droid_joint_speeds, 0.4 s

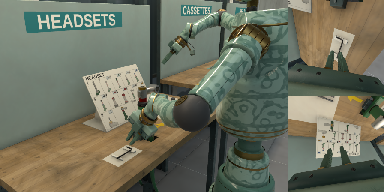R joints 125 61 -121 136 77 -69 91, 462 -214 1114, 63 16 -76, -24 97 1, 25. L joints 40 59 -69 119 41 -73 166, 451 261 873, 57 -3 -82, -80 23 -56, 13. Torso joints 380. Base. Camera 55 1083 1349, 36 -88 -30, -93 -37 -1

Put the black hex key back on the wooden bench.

[0.00, 0.00, 0.00, 0.00, 0.00, 0.01, -0.01, 0.77, 0.04, 0.53, 0.16, 0.32, 0.31, 0.15, -0.18, 0.88, 0.000, 0.000, 0.000, 0.000]
